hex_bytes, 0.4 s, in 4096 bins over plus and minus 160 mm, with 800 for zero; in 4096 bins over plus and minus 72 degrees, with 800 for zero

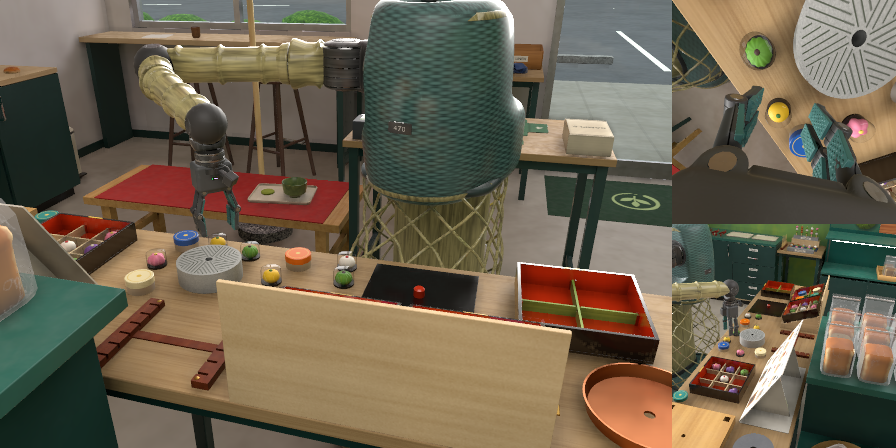R -277 544 1195, 0 100 1, -88 0 -48, 62. Base. Camera 1460, -1 42 91, 100 1 0

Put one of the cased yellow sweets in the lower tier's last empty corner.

7EA7E4933800800800733800800800
